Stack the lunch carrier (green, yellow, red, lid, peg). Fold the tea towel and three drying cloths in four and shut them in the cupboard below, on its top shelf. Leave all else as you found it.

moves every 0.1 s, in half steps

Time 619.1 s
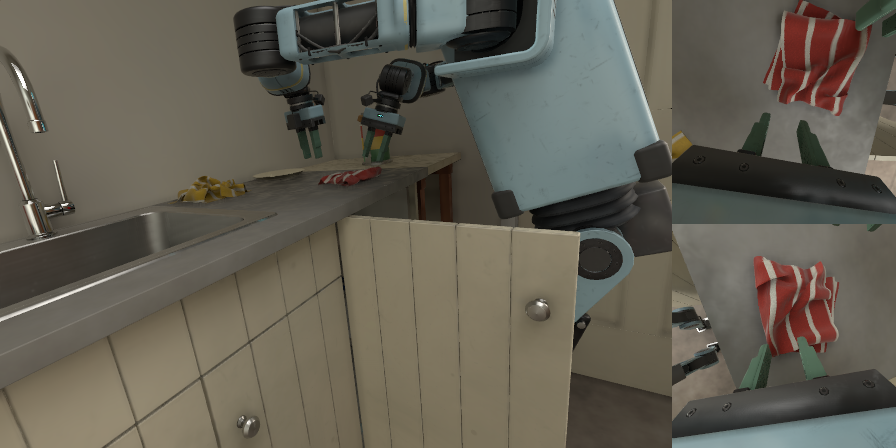C515 R523522504463593499426471560042e584471570 L482517494510599508567500426038e474462413

R506478502481520490500 L488454458506490496500
R506480502479524489504 L487456453507490494500
R506478502479524487500 L487454453507490494500
R506480501481524488504 L489456454505488493500
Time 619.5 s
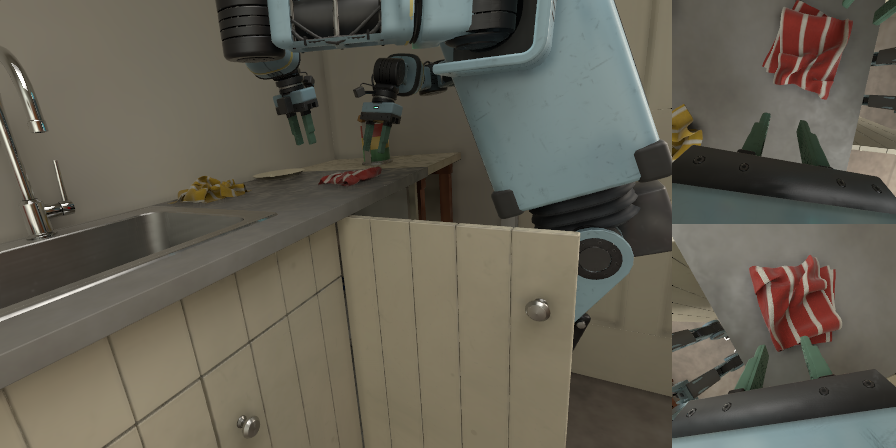C515 R524518504470595490436488576050e586470571 L480507484512598514573501432038e472458400

R506480502482526490500 L489456454506488492500
R504482502483526493504 L485454454508488492500
R503486499487526499500 L484456452509488495500
R501490498491528505503 L485458452509488495500e503486438
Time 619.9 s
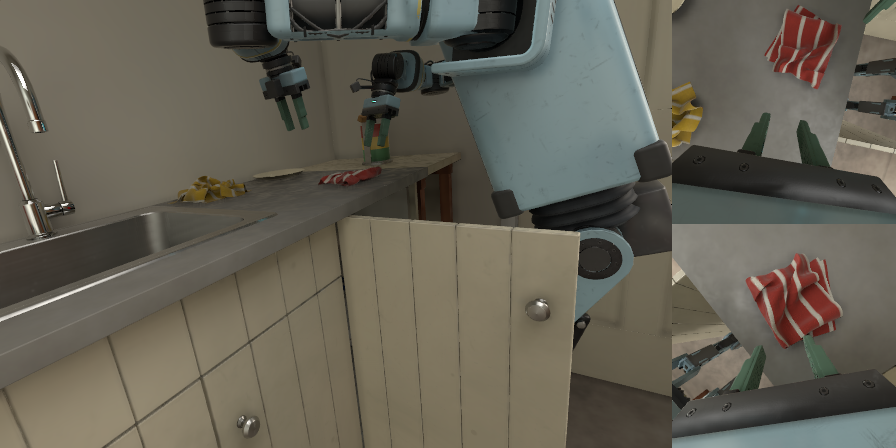C515 R525514504470594486452498588057e589470572 L477497473515596522579501439038e471457387

R499492497494528508500e505496504 L484460452509488495500e506486440
R498492499498530510504 L484458452509488493500
R499490497498530510500 L484456452509488493500
R499492497498530510504 L482460451507488494500
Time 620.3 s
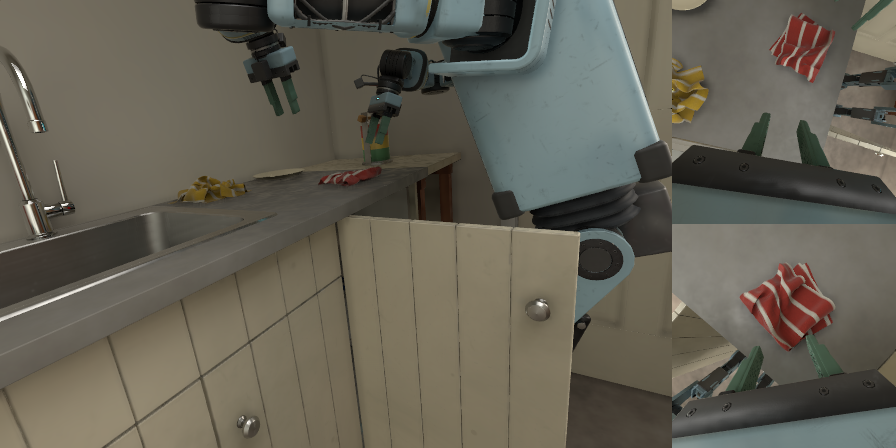C515 R525512504462592490471498596061e589470572 L473489464517594529584502446038e473455373

R498494499498530510500 L481460453509488495500
R498494499498530510503 L481460453509488493500
R498492499498530510500 L484458452509488493500
R499492497498530510504 L484458452509488495500
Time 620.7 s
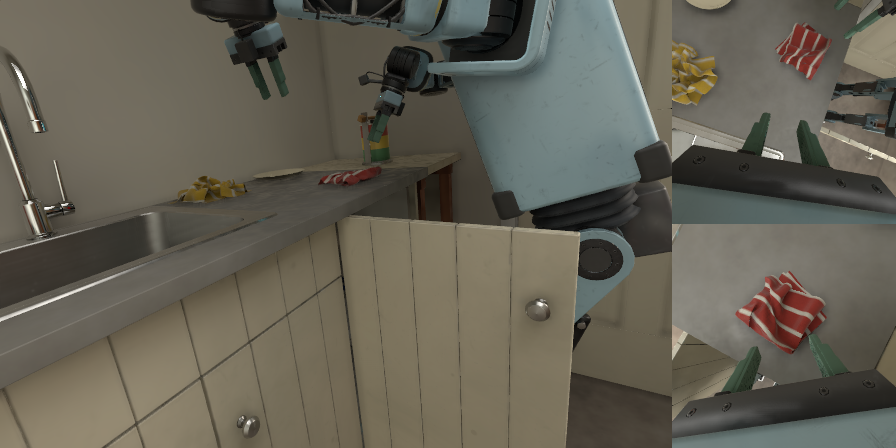C515 R524511504452588499497499600072e587470572 L469479452518591538589501455038e476454361

R501494498498528510500 L484462456509488495500
R500496500499524508500 L485468463507490494500e517490466
R500496500499516506500 L489478474503492497500e512492477
R500498500501508503500 L493488486503496499500
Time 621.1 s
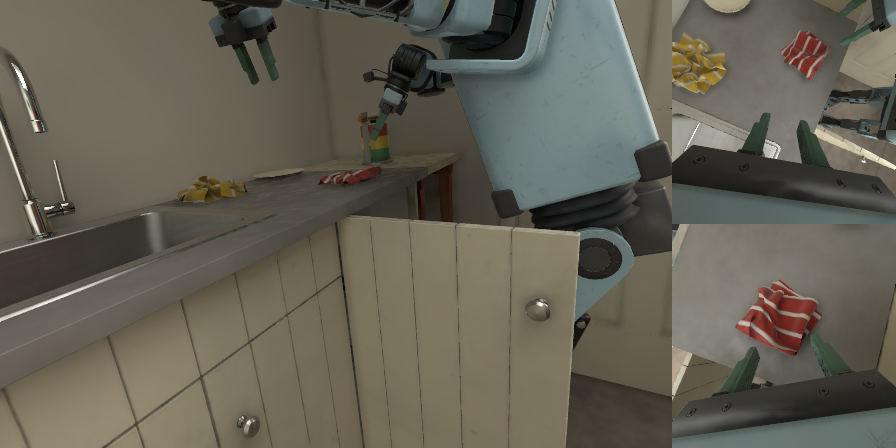C515 R524510503448585506512500599072e585471570 L466473445517589543592501462038e480453354

L498498495
hold
R500498500
hold
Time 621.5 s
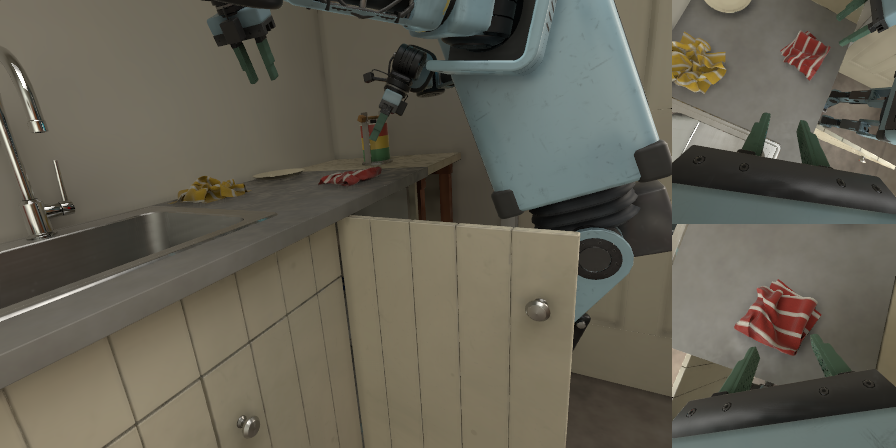C515 R524509504448585507513500599072e584471570 L466472444518588544592500462038e480453353

R500500500499502502500
R498502499
R496504500501506503500
R487508499502514505500
